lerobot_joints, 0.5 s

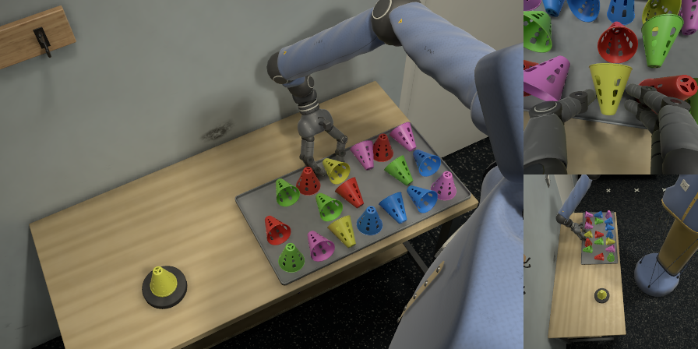R joints 73 38 -125 52 -73 37 36, 657 -519 35, -52 23 -82, 41 91 0, 50, tips 0 -37 177, 15 35 178, -15 36 178. Torso joints 892. Base. Camera 56 487 1570, 39 -45 -80, -82 -57 -8
{"j1.pos": 73.2, "j2.pos": 38.4, "j3.pos": -125.1, "j4.pos": 52.3, "j5.pos": -72.8, "j6.pos": 37.4, "j7.pos": 35.9, "grip.pos": 33, "thumb_x.pos": 0.0, "thumb_y.pos": -37.2, "thumb_z.pos": 176.7, "index_x.pos": 15.2, "index_y.pos": 35.4, "index_z.pos": 177.8, "middle_x.pos": -15.2, "middle_y.pos": 35.6, "middle_z.pos": 178.2, "t1.pos": 891.7, "forward.pos": 0.0, "left.pos": 0.0, "turn_left.pos": 0.0}

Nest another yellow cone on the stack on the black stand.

{"j1.pos": 73.2, "j2.pos": 38.5, "j3.pos": -125.0, "j4.pos": 52.4, "j5.pos": -72.8, "j6.pos": 37.4, "j7.pos": 36.0, "grip.pos": 26, "thumb_x.pos": 0.0, "thumb_y.pos": -31.2, "thumb_z.pos": 176.7, "index_x.pos": 15.2, "index_y.pos": 31.4, "index_z.pos": 177.8, "middle_x.pos": -15.2, "middle_y.pos": 30.6, "middle_z.pos": 178.2, "t1.pos": 891.7, "forward.pos": 0.0, "left.pos": 0.0, "turn_left.pos": 0.0}
